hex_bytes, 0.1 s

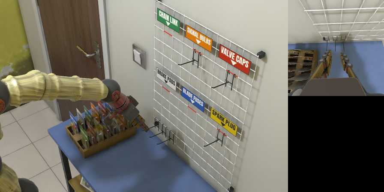R -17 1039 1080, 40 87 29, 61 -1 -80, 31. Base. Camera 1249, -1 64 77, 100 1 0

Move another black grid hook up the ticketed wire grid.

8027488C07F8806804C3D800800800
